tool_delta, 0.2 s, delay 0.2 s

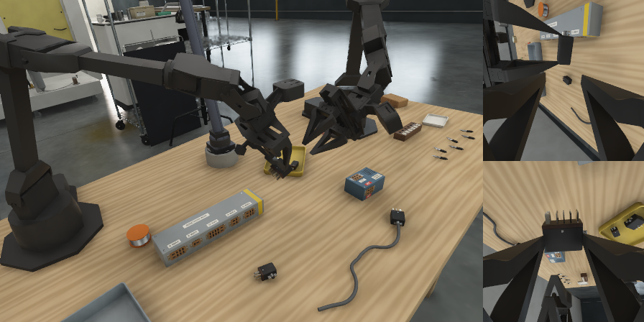R 56 320 519, 42 88 21, -45 1 89, 38. L 125 294 530, -72 58 -37, 50 81 30, 36. Camera 464, -4 52 86, 100 7 0

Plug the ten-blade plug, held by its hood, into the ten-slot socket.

R496505496502496506490 L522499520512504509500
